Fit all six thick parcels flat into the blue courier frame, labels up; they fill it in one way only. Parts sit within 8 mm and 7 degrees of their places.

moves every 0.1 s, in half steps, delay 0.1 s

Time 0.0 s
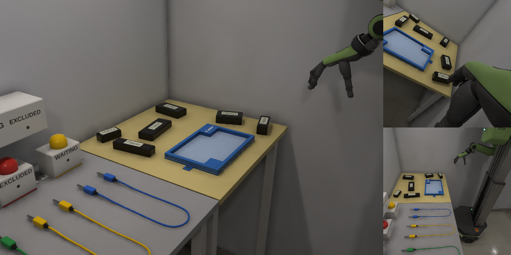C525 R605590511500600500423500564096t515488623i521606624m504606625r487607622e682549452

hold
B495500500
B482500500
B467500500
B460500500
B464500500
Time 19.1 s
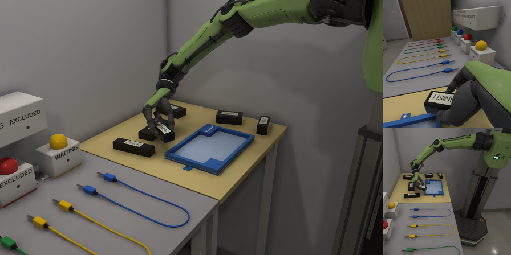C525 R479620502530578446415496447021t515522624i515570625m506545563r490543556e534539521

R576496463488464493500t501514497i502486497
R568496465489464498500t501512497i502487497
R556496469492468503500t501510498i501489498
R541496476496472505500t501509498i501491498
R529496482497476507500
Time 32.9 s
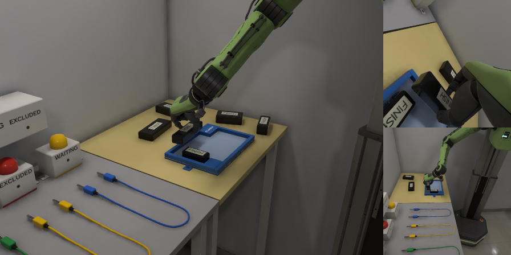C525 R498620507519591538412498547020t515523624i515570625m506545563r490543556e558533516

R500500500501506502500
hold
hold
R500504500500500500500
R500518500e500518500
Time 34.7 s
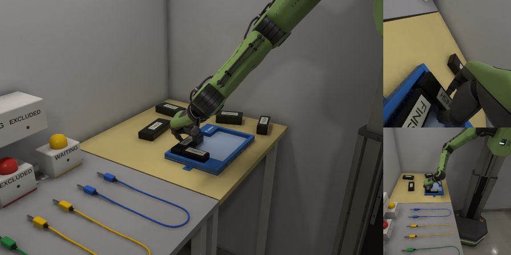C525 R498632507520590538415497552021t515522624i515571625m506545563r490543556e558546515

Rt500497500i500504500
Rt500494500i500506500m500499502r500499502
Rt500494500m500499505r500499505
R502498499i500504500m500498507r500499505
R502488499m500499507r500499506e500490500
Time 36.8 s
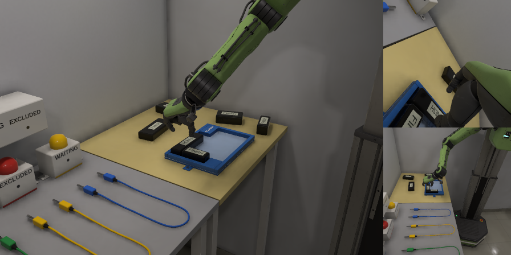C525 R491620498518591538412497547033t515514624i514579625m506544574r490540565e550535509

R498498496 B531502566
R498498496 B534502573
B536503576
B536503577
B535503575
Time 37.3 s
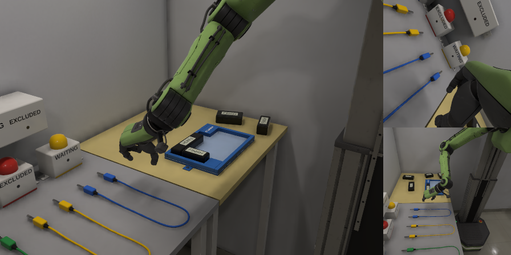C525 R466620452508590542403497524033t515514624i514579625m506544574r490540565e522535477

B533502569
B530502563
B526502556
R502500504 B521501545
B515501532
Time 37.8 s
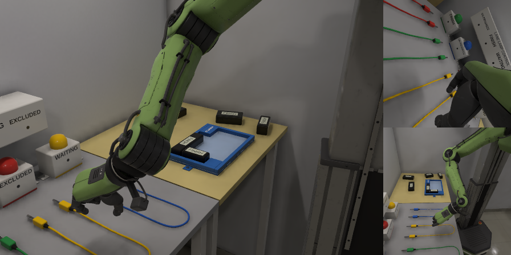C525 R454620404498590543400497501033t515514624i514579625m506544574r490540565e501535439

B509501519
R502498506
B501501496
B502501488
B503500480
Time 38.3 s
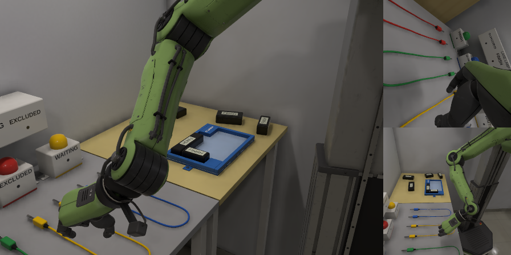C525 R453620387494590543400497493033t515514624i514579625m506544574r490540565e497535429

B504500473
R500500500 B506500466
R500500504 B507500458
B508500451
B509500445
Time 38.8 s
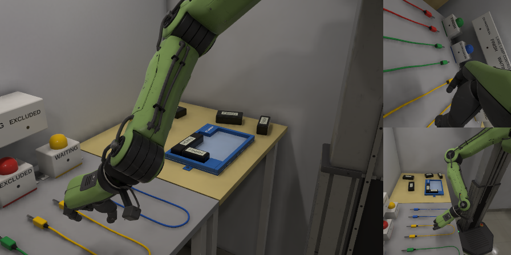C525 R452620401499590543400497504033t515514624i514579625m506544574r490540565e501535437

B510500440
R500500500 B511500433
R500500502500502500500 B511500429
B512500424
B513499420
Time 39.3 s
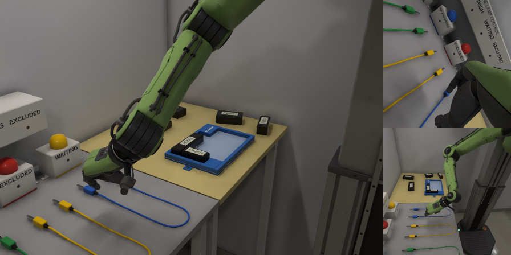C525 R456620428509590542404497526033t515514624i514579625m506544574r490540565e511535452

B514499416
B514499414
B514499413
B514499411
B514499411
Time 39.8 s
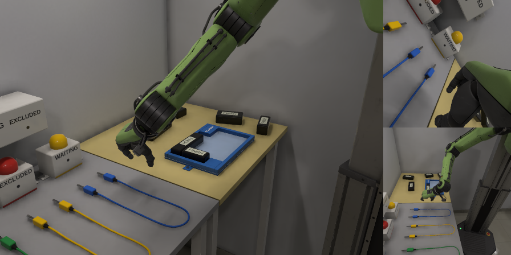C525 R469620462521590537416497554033t515514624i514579625m506544574r490540565e529535468

B514499412
B514499413
B514499415
B514499417
B513499421
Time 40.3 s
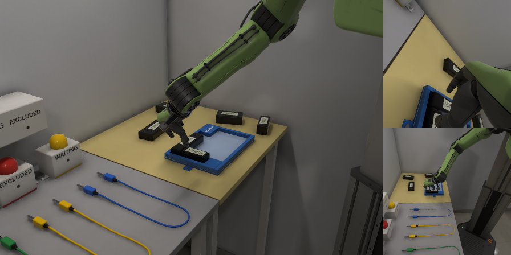C525 R494620491531590529437497577033t515514624i514579625m506544574r490540565e553535479

B512499425
B511499429
B511499435
B510499440
R498498499 B509500447
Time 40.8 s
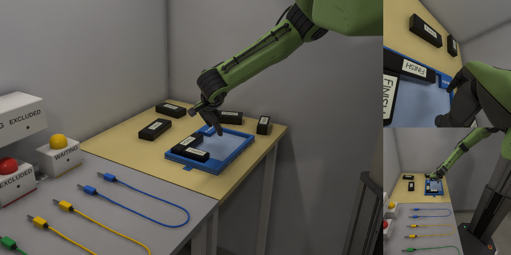C525 R521620509538590520460497591033t515514624i514579625m506544574r490540565e575535481

B508500453
B507500460
B505500467
B504500475
R499500498 B503500483
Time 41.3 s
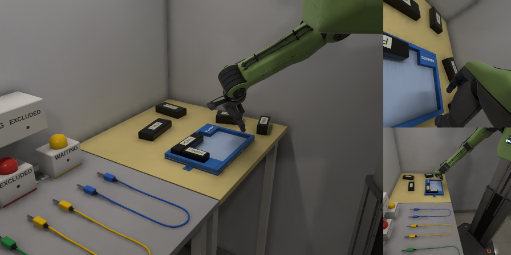C525 R538620516540590514474497597033t515514624i514579625m506544574r490540565e588535480

R496498499500498500500 B502500491
hold
R500500500
hold
hold
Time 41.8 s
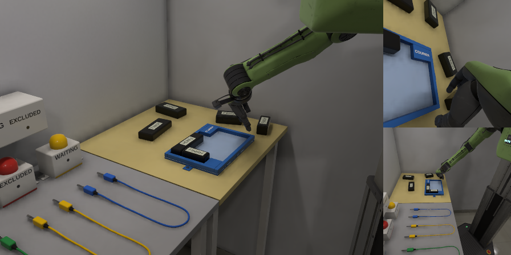C525 R543620517541590512478497597033t515514624i514579625m506544574r490540565e591535480

R496500501499496496500t500498500i500502500 B500500500
R491500502498492491500t500489500i500511500
R485498503496486489500
R477496504496482487500
R464494509495478487500
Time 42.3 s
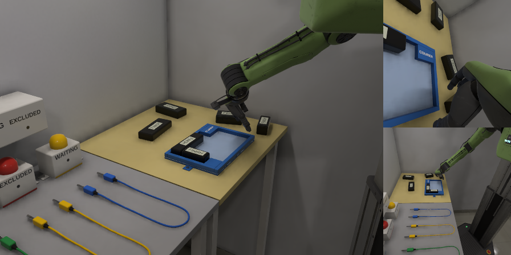C525 R541620518546588513470501596047t515505624i514589625m506544574r490540565e589536479

R448494514495474487500
R426492522494470491500
R409488527495470495500
R402486529498472502500
R402484529499474506500
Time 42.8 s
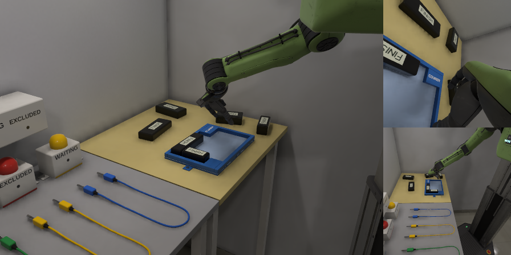C525 R523618523549585521448508585049t515503624i514590625m506544574r490540565e580540479

R402484529498476508500
R400484529500476508500
R401482527500476508500
R401480527500476508500
R401482525502476509500
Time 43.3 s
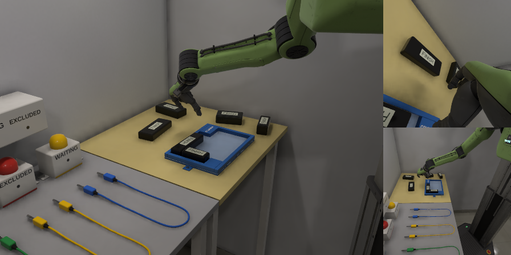C525 R496614531538588530430505572049t515503624i514590625m506544574r490540565e564545478

R403482525503474507500
R412484523504472501500
R425488520505470495500
R446492514506474489500
R466496507504480489500
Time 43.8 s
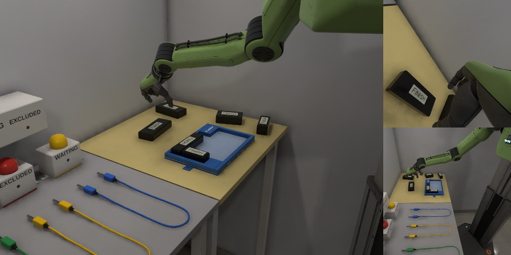C525 R474610537529587540416503554049t515503624i514590625m506544574r490540566e546546476

R480496506504484489500
R489498504504488493500
R494498501501494496500
R498500498500498498500
hold
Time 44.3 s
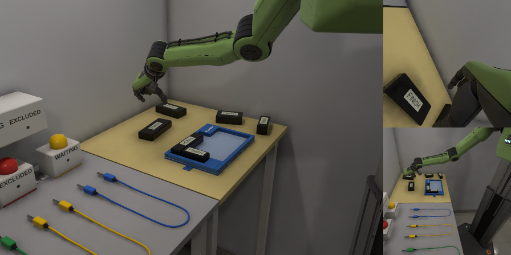C525 R469609539531583547410509543049t515503624i514590625m506544574r490540566e539545475

hold
R500500500
R500510500e500510500
R500524500e500526500
R500542500e500538500
R500552500e496544497
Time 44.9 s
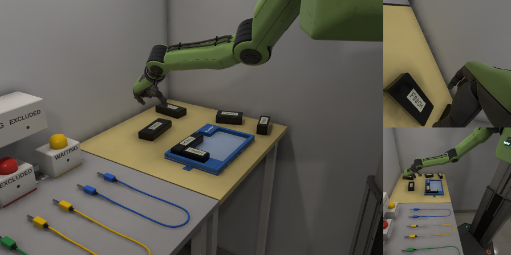C525 R469613539531583547410509543049t515503624i514590625m506544574r490540566e539548474

R500554500e495546497
R498548500e498546500
R498540498e502544500
R498528498e505540503
R500512500
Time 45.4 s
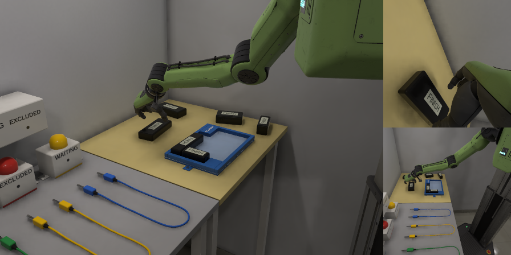C525 R469626539531583547410509543049t515503624i514590625m506544574r490540566e538560474

hold
hold
hold
hold
R500512500498500500500
R502522500
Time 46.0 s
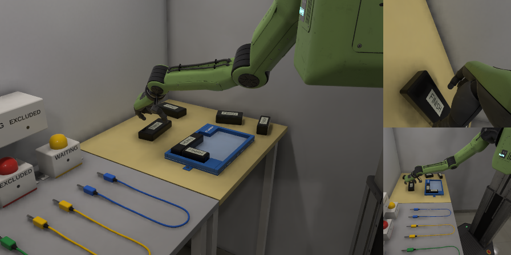C525 R469627539531583547410509543049t515503624i514590625m506544574r490540566e539563475

R502530500498500502500
R502530500498500502500t500505500i500496500
R500524500t500507500i500494500
R498514500498500500500i501495500
Rt500502500
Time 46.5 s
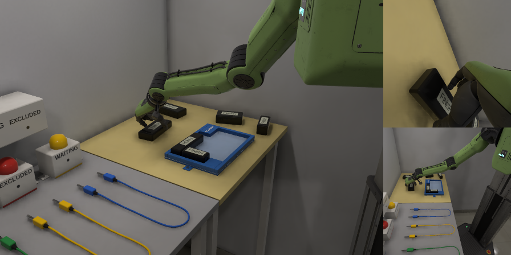C525 R469633539530584545410509543044t515507624i514587625m506544574r490540566e535563473

R500502498t500504500i500495500
Rt500504500i500495500
Rt500504500
Rt500503500i500496500
Rt501510499i501489499m500500498r500500498
Rt501517498i501483498m500500497r500500497
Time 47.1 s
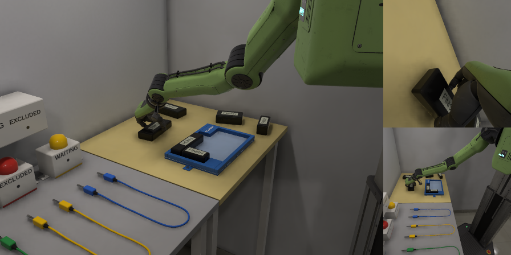C525 R469634539530584544410510543037t515511624i515582625m506544574r490540566e534563473

Rt501517498m500500497
Rt501518498i502481498m500500497r500500497
Rt501517498i502482498m500500497r500500497
R500500502t501516498i502484498m500500497
Rt500515499i501486498m500500497r500501497
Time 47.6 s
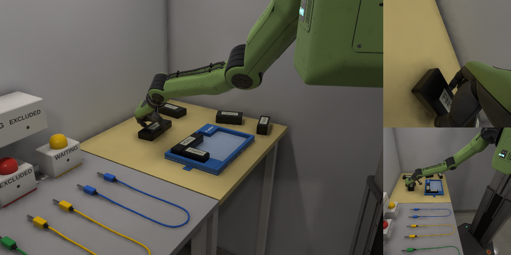C525 R469634539530584544410510543035t515512624i515580626m506544569r490540561e534563473

Rt500513499i501487499m500500497
Ri501488499m500500497r500501497
Rt500512499i501489499m500500497
Rr500501498
R500498500501500504500t500511499i501489499m500501498
R502492500500502508500t501511499r500501499
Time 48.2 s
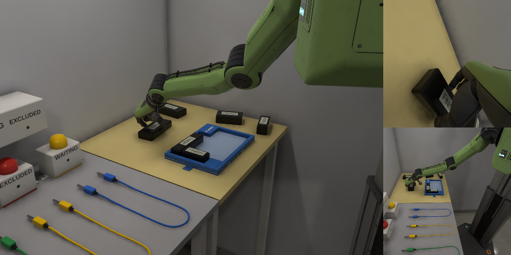C525 R469634539530584544410510543036t515512624i515580626m506544564r490542557e534563473

R504478501501506515500
R502462498502506521500
R511446494504506521500
R525432487507502518500
R546438473506500509500
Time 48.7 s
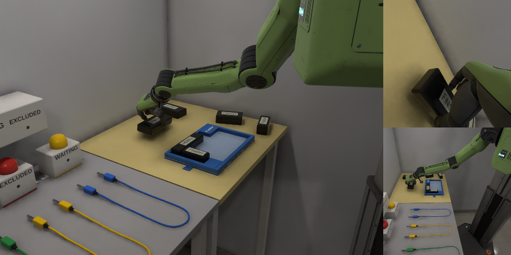C525 R470627539520587545412496547036t515512624i515580626m506545563r490543556e545563476

R570458455504500499500
R585474442502500492500
R590484437500498488500
R590488437501498484500
R592488437501500484500
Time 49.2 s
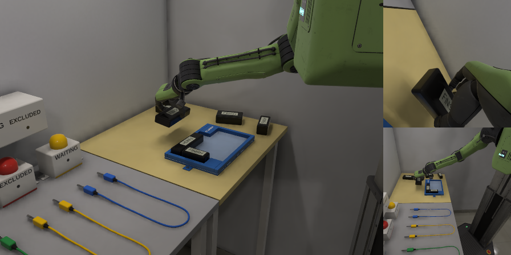C525 R488616528520585549411495546036t515512624i515580626m506545563r490543556e571554485

R593488435499500484500
R593490435499502484500
R590490437497504485500
R586488440496504489500
R575488450495506493500
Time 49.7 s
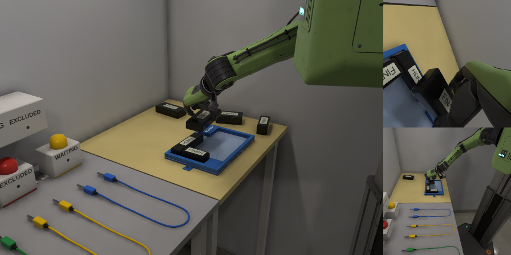C525 R512612511531582548411507546036t515512624i515580626m506545563r490543556e584537493

R558492465494508499500
R539498477495510503500
R523500486495508503500t499512499
R514500491498506502500
hold
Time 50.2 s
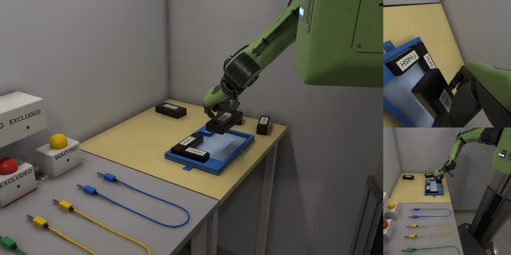C525 R526610502534584542414509551036t515512624i515580626m506545563r490543556e583522499

hold
hold
hold
R500504500e498502502
R500516500e498512502
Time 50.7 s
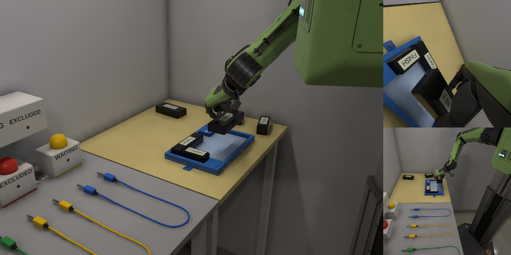C525 R526610502535584542415509552036t514512624i515580626m506545563r490543556e583522499

R500532500t501511499e498528502
R500546498e505550497
R500556498e514564491
R500556498e512564490
R500550498e507554495
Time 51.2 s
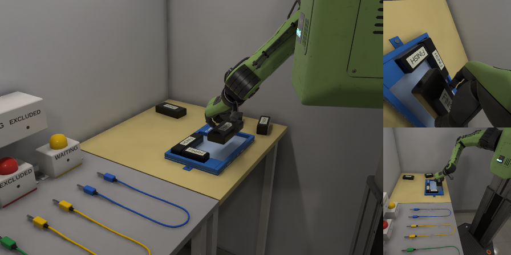C525 R526618502535584541415510552036t514512624i515580626m506545563r490543556e584532498

R498546498e500544500
R498544498e498542502
R500538498e490530508
R500524500e483512513
hold
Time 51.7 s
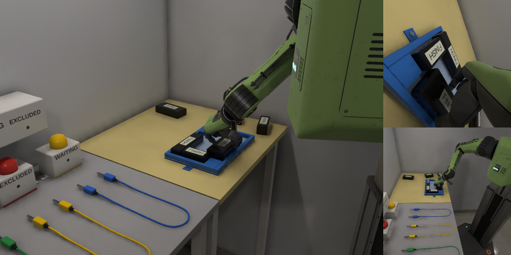C525 R526632502535584541415510552036t514512624i515580626m506545563r490543556e584545498

hold
R500500498
hold
hold
R498500498
